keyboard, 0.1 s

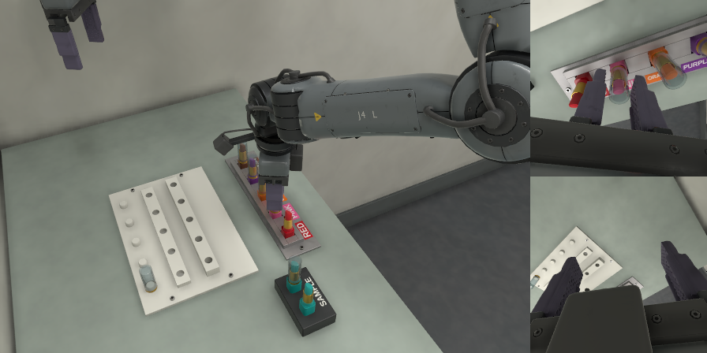R -340 404 781, 0 100 0, 11 0 99, 94. L 10 603 589, 0 100 0, 9 0 100, 30. Base. Camera 668, -1 69 73, 100 1 0

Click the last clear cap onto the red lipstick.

L> r7
